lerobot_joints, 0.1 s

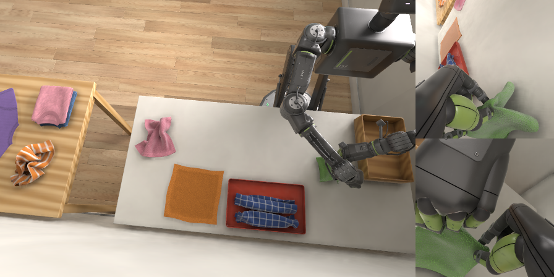R joints 85 16 -83 57 113 -69 -54, 571 -8 115, -1 0 -100, 0 100 0, 2, tips 15 32 125, 17 52 126, 7 45 63, -10 43 56, -22 42 51. L joints 84 30 -85 98 89 -54 -29, 488 -7 115, 24 0 -97, 1 100 0, 0, tips 14 -40 124, 16 -57 125, 7 -45 63, -10 -43 56, -22 -41 51. Torso joints 369. Base. Camera 765 -585 1125, -29 -3 -96, -10 99 0
{"right_j1.pos": 85.2, "right_j2.pos": 16.2, "right_j3.pos": -83.1, "right_j4.pos": 57.3, "right_j5.pos": 112.8, "right_j6.pos": -68.9, "right_j7.pos": -54.1, "right_grip.pos": 2, "right_thumb_x.pos": 14.8, "right_thumb_y.pos": 32.0, "right_thumb_z.pos": 124.5, "right_index_x.pos": 16.6, "right_index_y.pos": 52.5, "right_index_z.pos": 125.9, "right_middle_x.pos": 6.5, "right_middle_y.pos": 44.8, "right_middle_z.pos": 62.8, "right_ring_x.pos": -10.4, "right_ring_y.pos": 42.7, "right_ring_z.pos": 55.8, "right_little_x.pos": -22.0, "right_little_y.pos": 41.8, "right_little_z.pos": 51.0, "left_j1.pos": 83.6, "left_j2.pos": 29.8, "left_j3.pos": -84.6, "left_j4.pos": 97.7, "left_j5.pos": 88.8, "left_j6.pos": -54.1, "left_j7.pos": -29.1, "left_grip.pos": 0, "left_thumb_x.pos": 14.2, "left_thumb_y.pos": -39.7, "left_thumb_z.pos": 124.1, "left_index_x.pos": 16.0, "left_index_y.pos": -57.1, "left_index_z.pos": 124.9, "left_middle_x.pos": 6.8, "left_middle_y.pos": -45.4, "left_middle_z.pos": 62.8, "left_ring_x.pos": -9.9, "left_ring_y.pos": -42.7, "left_ring_z.pos": 55.8, "left_little_x.pos": -21.7, "left_little_y.pos": -41.5, "left_little_z.pos": 51.1, "t1.pos": 369.2, "forward.pos": 0.0, "left.pos": 0.0, "turn_left.pos": 0.0}

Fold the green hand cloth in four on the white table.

{"right_j1.pos": 85.9, "right_j2.pos": 16.1, "right_j3.pos": -82.7, "right_j4.pos": 57.1, "right_j5.pos": 112.9, "right_j6.pos": -69.7, "right_j7.pos": -53.7, "right_grip.pos": 0, "right_thumb_x.pos": 18.9, "right_thumb_y.pos": 65.3, "right_thumb_z.pos": 109.1, "right_index_x.pos": 23.6, "right_index_y.pos": 18.0, "right_index_z.pos": 106.3, "right_middle_x.pos": 6.5, "right_middle_y.pos": 44.3, "right_middle_z.pos": 63.1, "right_ring_x.pos": -10.7, "right_ring_y.pos": 42.8, "right_ring_z.pos": 55.7, "right_little_x.pos": -21.5, "right_little_y.pos": 41.5, "right_little_z.pos": 51.2, "left_j1.pos": 84.4, "left_j2.pos": 29.9, "left_j3.pos": -84.1, "left_j4.pos": 97.8, "left_j5.pos": 89.6, "left_j6.pos": -55.0, "left_j7.pos": -29.0, "left_grip.pos": 0, "left_thumb_x.pos": 19.5, "left_thumb_y.pos": -70.7, "left_thumb_z.pos": 108.6, "left_index_x.pos": 22.4, "left_index_y.pos": -28.0, "left_index_z.pos": 109.7, "left_middle_x.pos": 6.7, "left_middle_y.pos": -45.4, "left_middle_z.pos": 62.6, "left_ring_x.pos": -10.1, "left_ring_y.pos": -42.2, "left_ring_z.pos": 56.0, "left_little_x.pos": -21.4, "left_little_y.pos": -41.5, "left_little_z.pos": 51.2, "t1.pos": 369.0, "forward.pos": 0.0, "left.pos": 0.0, "turn_left.pos": 0.0}
